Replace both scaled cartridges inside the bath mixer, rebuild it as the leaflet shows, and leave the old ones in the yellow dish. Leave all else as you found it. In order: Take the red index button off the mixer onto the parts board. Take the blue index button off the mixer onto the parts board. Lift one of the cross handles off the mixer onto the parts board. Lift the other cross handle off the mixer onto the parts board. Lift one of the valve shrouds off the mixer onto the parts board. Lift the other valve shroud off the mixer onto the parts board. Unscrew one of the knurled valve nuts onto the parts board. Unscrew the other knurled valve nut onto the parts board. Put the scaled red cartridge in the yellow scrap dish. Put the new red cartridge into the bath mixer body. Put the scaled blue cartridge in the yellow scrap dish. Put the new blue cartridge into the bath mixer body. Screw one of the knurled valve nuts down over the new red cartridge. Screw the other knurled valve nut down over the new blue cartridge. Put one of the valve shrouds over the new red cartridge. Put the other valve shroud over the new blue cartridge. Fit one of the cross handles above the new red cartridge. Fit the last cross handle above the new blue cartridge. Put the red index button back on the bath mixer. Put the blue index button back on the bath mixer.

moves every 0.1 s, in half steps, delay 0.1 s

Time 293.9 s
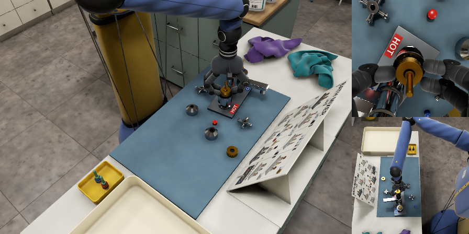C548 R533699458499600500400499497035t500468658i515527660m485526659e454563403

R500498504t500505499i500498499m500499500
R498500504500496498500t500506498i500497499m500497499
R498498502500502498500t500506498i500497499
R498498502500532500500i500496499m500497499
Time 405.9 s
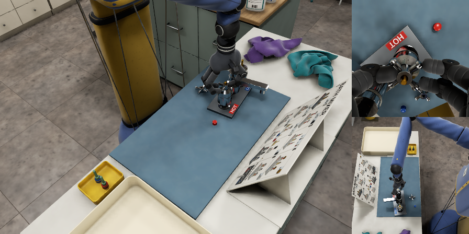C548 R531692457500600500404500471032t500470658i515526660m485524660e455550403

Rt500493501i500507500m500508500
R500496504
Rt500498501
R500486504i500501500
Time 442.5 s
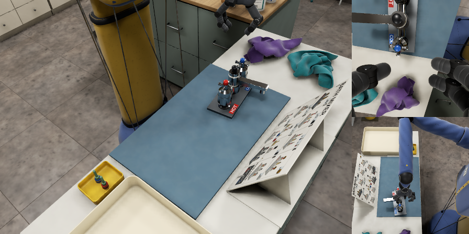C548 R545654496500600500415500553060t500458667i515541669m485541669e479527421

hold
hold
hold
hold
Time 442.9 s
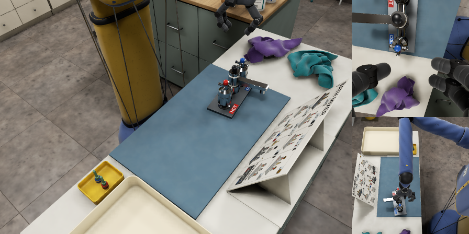C548 R545654496500600500415500553060t500458667i515541669m485541669e479527421

hold
hold
hold
hold
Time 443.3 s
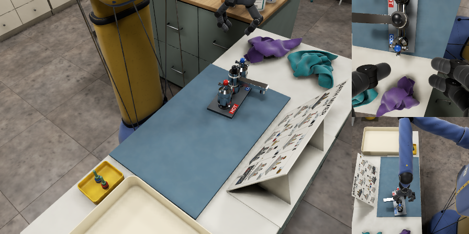C548 R545654496500600500415500553060t500458667i515541669m485541669e479527421

done
